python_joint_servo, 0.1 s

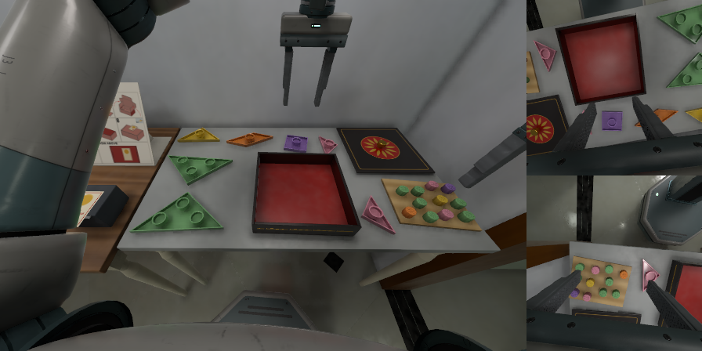R joints 158 80 -132 122 -68 106 -139, 392 -473 1010, 0 0 -100, 0 100 0, 128. L joints 117 5 -92 75 -64 97 -108, 587 -65 1076, 0 0 -100, -1 100 0, 70. Torso joints 568. Base. Camera 132 2 1290, 66 5 -75, 7 -100 0
right.servo_j([2.754, 1.397, -2.300, 2.127, -1.186, 1.853, -2.428])
right.gripper.move(0.128)
left.servo_j([2.048, 0.086, -1.599, 1.317, -1.113, 1.700, -1.876])
left.gripper.move(0.070)
torso.move(0.568)
base.move(0.000, 0.000, 0.000)

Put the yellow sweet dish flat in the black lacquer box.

left.servo_j([2.001, 0.188, -1.627, 1.366, -1.162, 1.682, -1.916])
left.gripper.move(0.053)
